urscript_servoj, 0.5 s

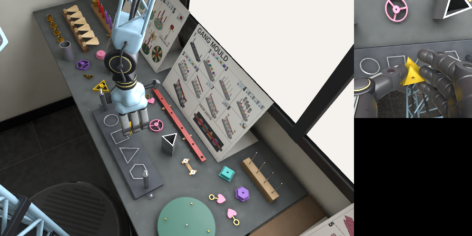R joints 52 68 4 129 28 -18 67, 305 -290 137, -7 -3 -100, -80 -60 7, 17, tips 0 -20 175, 30 15 177, 0 20 179, -30 20 178. Torso joints 875. Camera -172 -514 905, 57 9 -82, 23 -97 6
servoj([0.9018, 1.1797, 0.0761, 2.2590, 0.4825, -0.3116, 1.1662])
rq_move(227)
set_thumb([0.000, -0.020, 0.175])
set_index([0.030, 0.015, 0.177])
set_middle([0.000, 0.020, 0.179])
set_ring([-0.030, 0.020, 0.178])
set_torso([0.875])

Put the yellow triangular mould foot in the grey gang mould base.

servoj([1.0330, 1.3344, 0.0818, 2.1695, 0.4659, -0.3696, 1.1980])
rq_move(251)
set_thumb([0.000, -0.014, 0.173])
set_index([0.030, 0.015, 0.176])
set_middle([0.000, 0.013, 0.176])
set_ring([-0.030, 0.015, 0.176])
